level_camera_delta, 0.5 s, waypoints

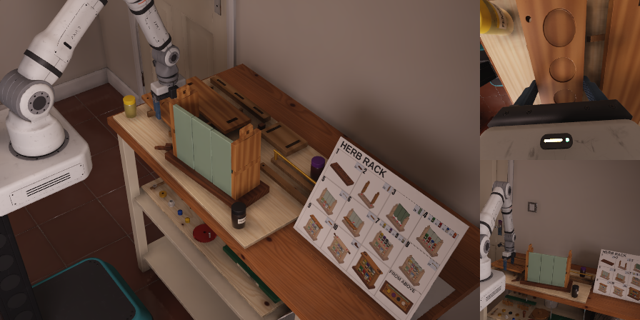R -235 1251 1741, 0 100 0, 82 0 57, 86. Base. Camera 1310, 0 65 76, 100 0 0

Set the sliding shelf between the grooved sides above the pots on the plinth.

R562451516501578500490 B500500500
